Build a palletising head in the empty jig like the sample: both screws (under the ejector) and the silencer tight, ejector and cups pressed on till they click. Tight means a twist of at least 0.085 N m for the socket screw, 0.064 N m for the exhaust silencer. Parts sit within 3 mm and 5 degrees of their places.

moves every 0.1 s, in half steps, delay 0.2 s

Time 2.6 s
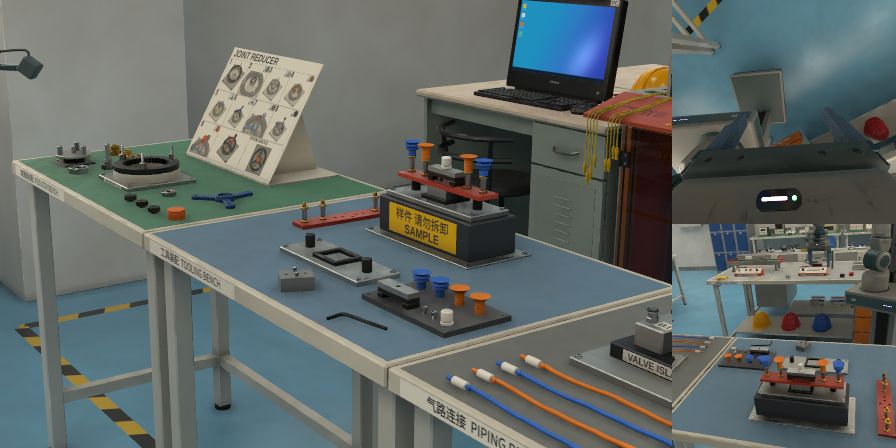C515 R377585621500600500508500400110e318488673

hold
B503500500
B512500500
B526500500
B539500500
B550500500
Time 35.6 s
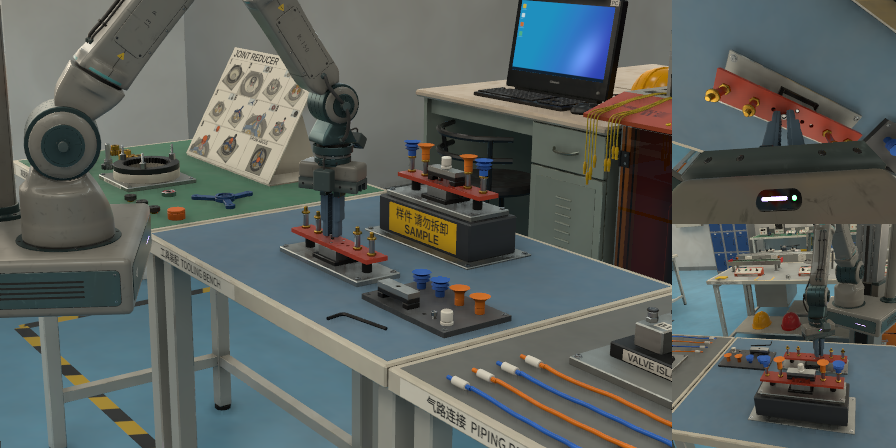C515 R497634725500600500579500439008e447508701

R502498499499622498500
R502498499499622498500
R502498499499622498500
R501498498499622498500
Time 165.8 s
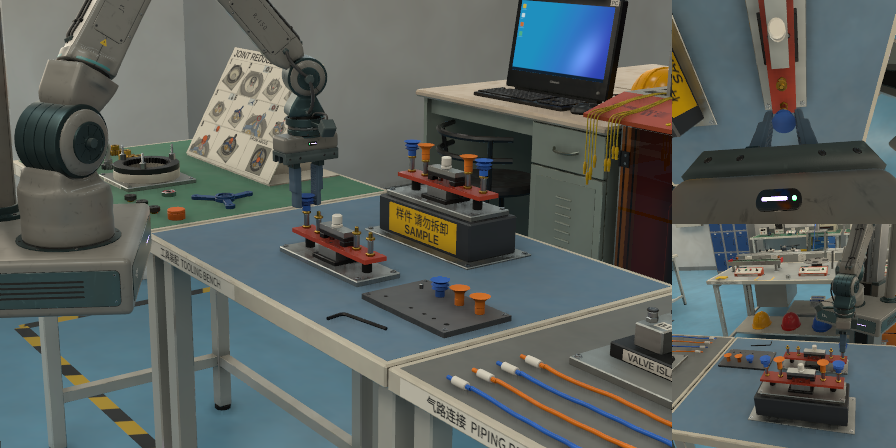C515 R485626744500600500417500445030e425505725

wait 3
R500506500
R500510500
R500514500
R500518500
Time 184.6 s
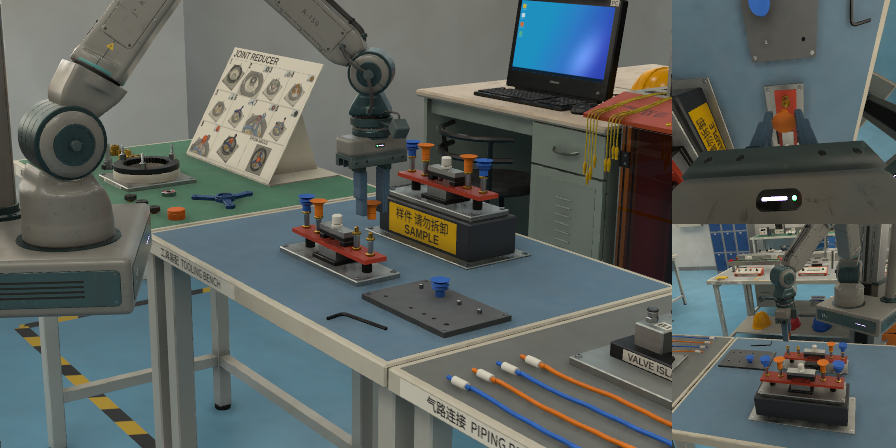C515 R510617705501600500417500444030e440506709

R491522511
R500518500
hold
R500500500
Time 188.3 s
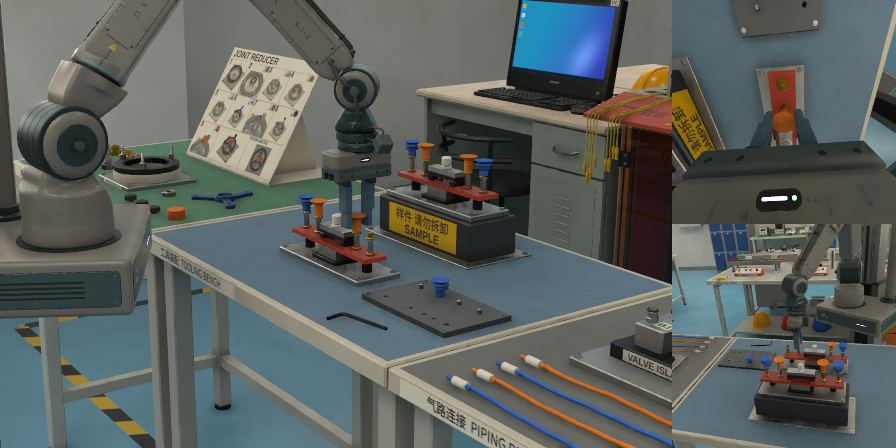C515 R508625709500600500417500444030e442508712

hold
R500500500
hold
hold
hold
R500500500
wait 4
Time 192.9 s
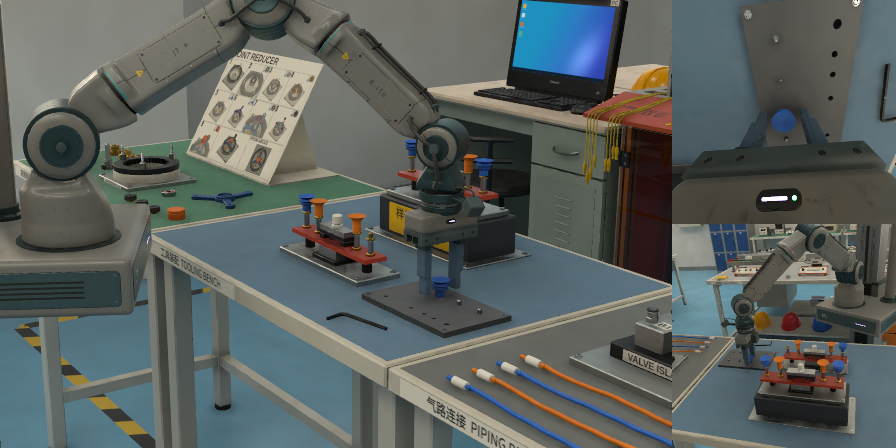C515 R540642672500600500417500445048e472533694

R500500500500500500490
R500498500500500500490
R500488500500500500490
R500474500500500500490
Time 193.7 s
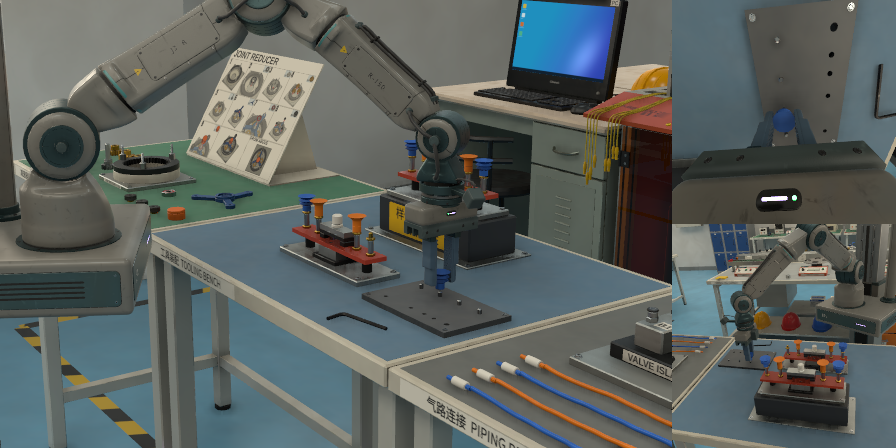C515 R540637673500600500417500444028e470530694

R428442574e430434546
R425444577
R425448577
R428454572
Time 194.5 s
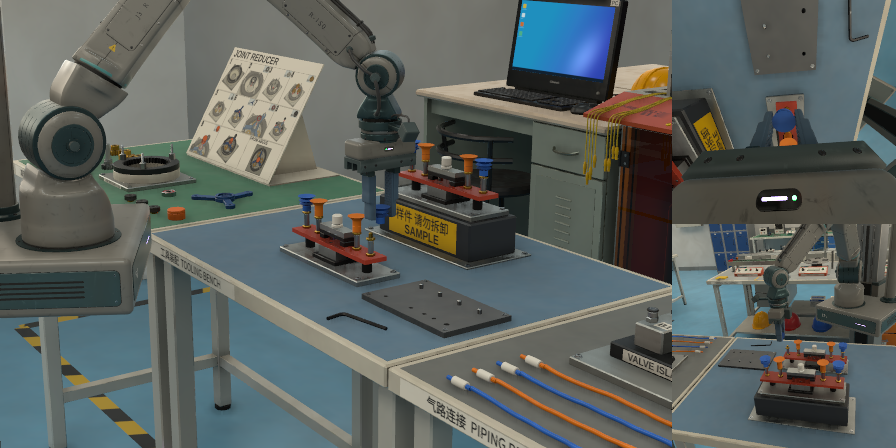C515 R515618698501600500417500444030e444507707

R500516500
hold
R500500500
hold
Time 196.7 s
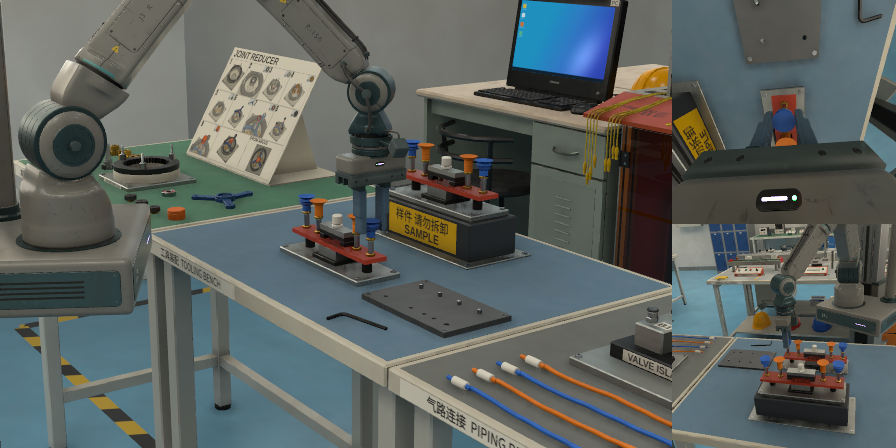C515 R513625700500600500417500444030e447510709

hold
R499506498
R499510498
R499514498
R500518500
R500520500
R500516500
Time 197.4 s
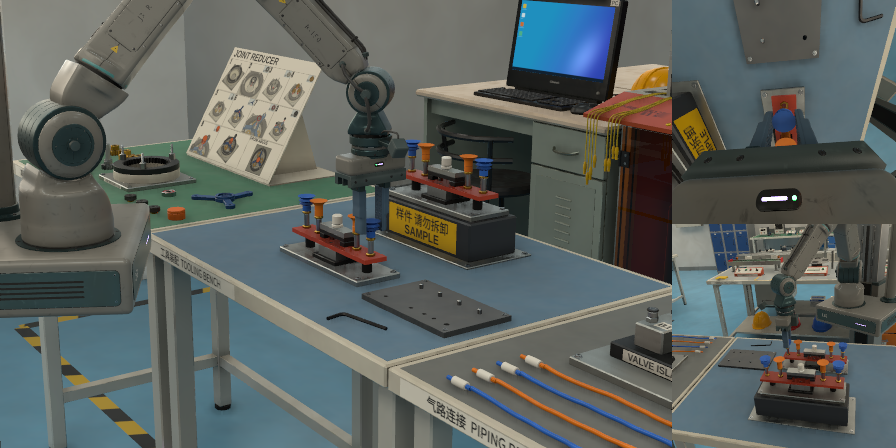C515 R513625700501600500417501444030e447510709

R500512500
R500506500
R500500500
R500496500
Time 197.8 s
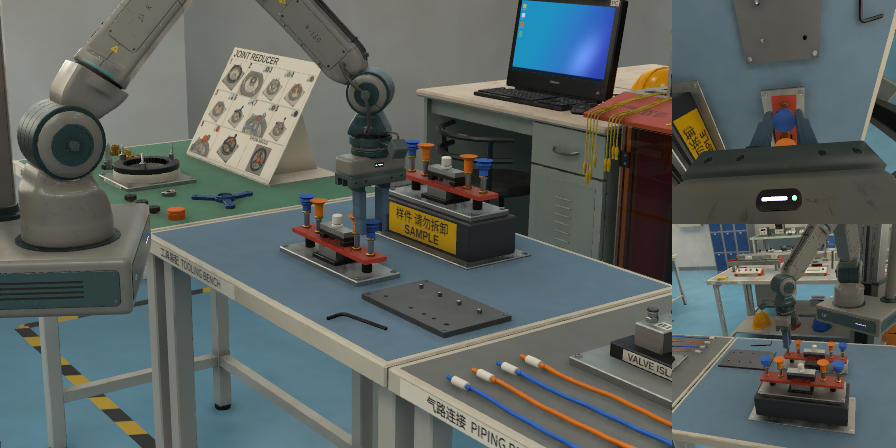C515 R513626700501600500417501444030e447510709

hold
hold
hold
hold
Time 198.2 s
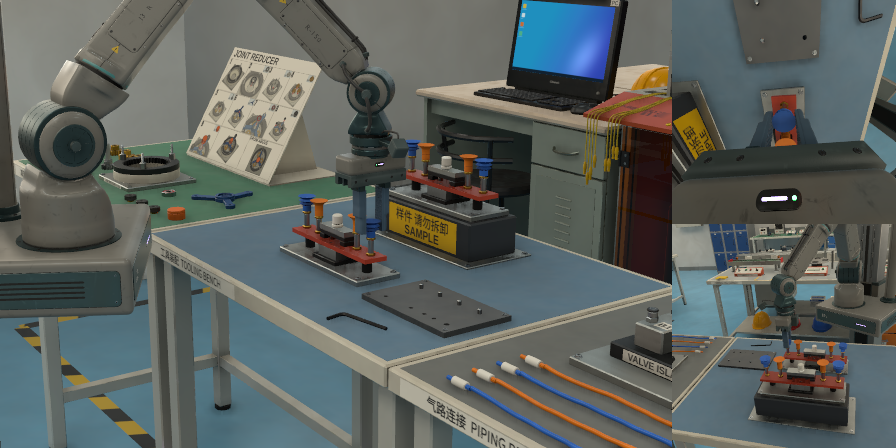C515 R513625700500600500417500444030e447510709

hold
R499496498500500500514
hold
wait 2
R500494500
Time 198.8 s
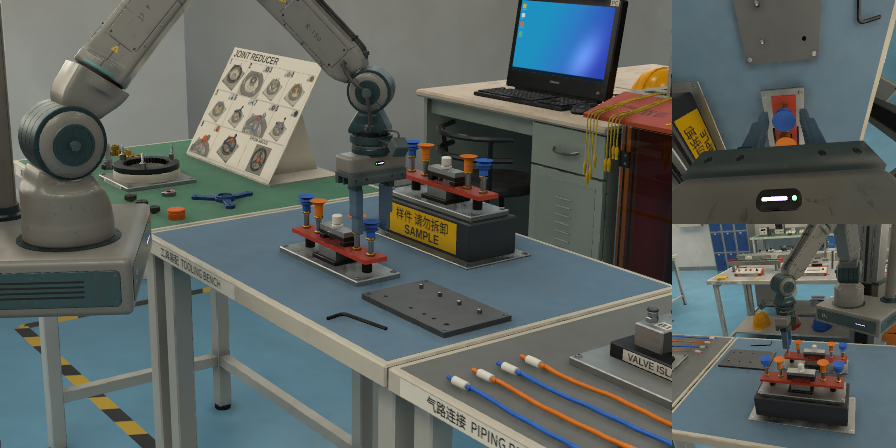C515 R513625700500600500417500444044e447510709

R500482500
R497460503500500500536
R490438507
R476426516
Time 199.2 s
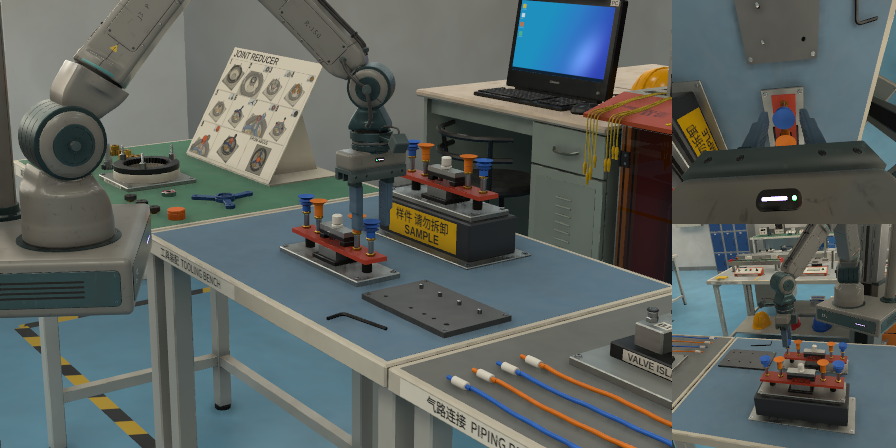C515 R513621700500600500417500444044e445508708

R458430525
R447442533
R444450536
R454460529
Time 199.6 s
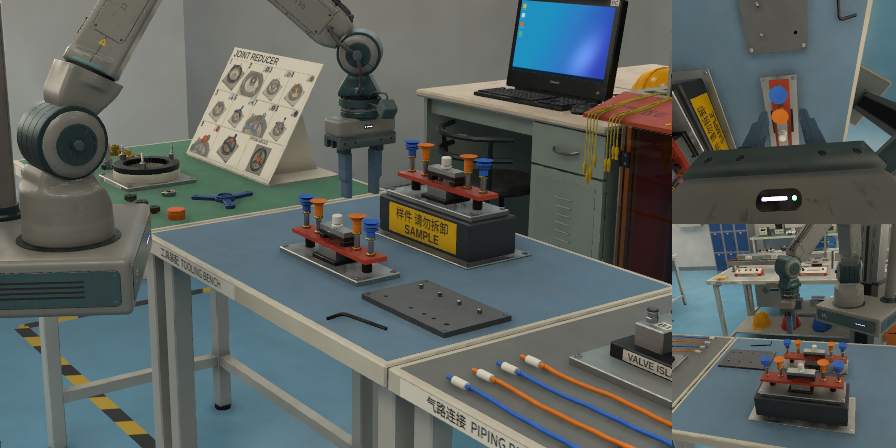C515 R506608705500600500417500444074e433501706

R467472521
R483486512
R493496504
hold
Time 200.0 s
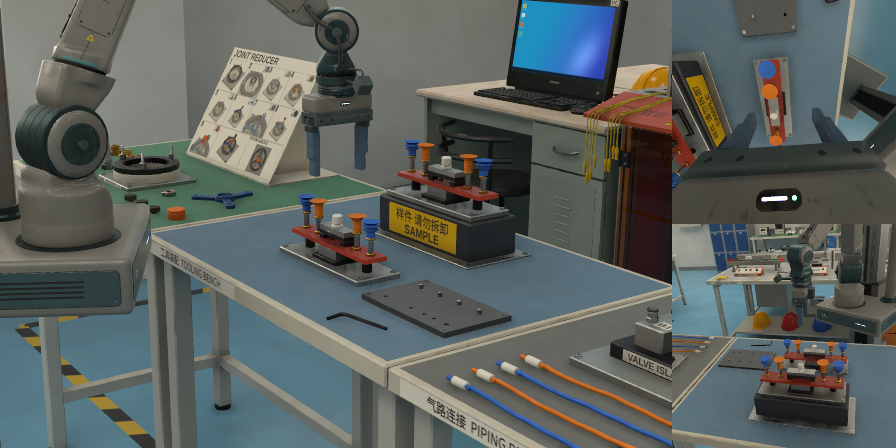C515 R499602709500600500417500444080e424497704

hold
R500500500
hold
hold
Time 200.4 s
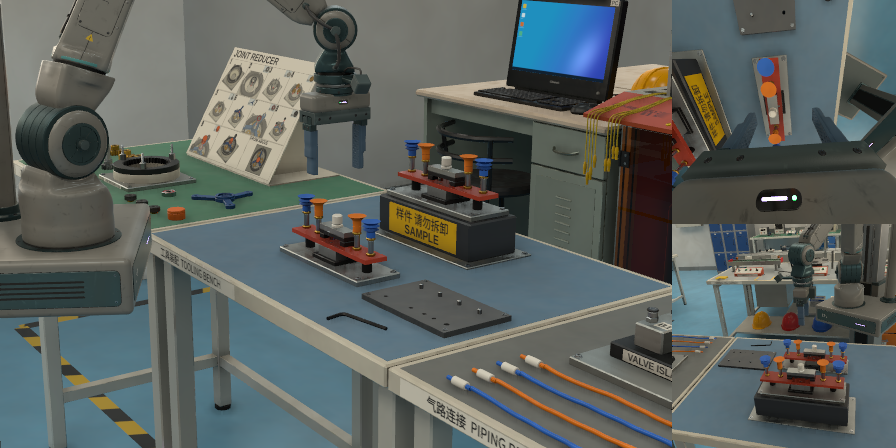C515 R499602709500600500417500444080e424496704

hold
hold
hold
hold
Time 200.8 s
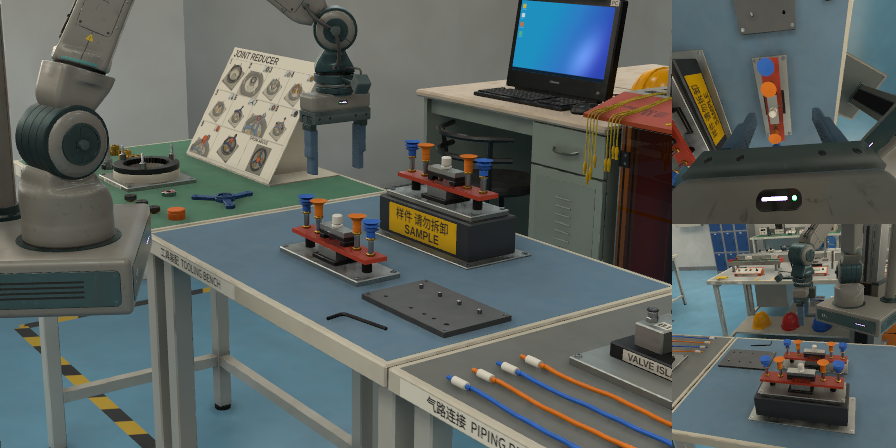C515 R499602709500600500417500444080e424496704

done
